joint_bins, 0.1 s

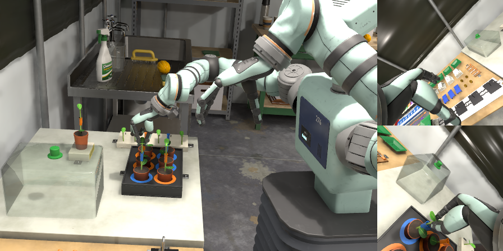R joints 77 61 -62 112 84 -102 111, 542 -182 150, 0 0 -100, 98 -19 0, 0, tips 12 28 105, 14 44 106, 6 37 60. L joints 111 97 -56 113 139 -116 84, 410 304 433, 0 0 -100, -100 0 0, 81, tips 13 10 103, 18 -89 104, 3 -90 105. Torso joints 241. Base. Camera 584 955 704, -14 -91 -40, -99 13 7

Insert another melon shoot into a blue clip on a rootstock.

128 128 128 128 128 128 128 45 128 126 128 127 132 128 128 128 129 128 128 128 128 128 128 128 255 128 128 128 128 128 128 128 128 128 128 128 128 128
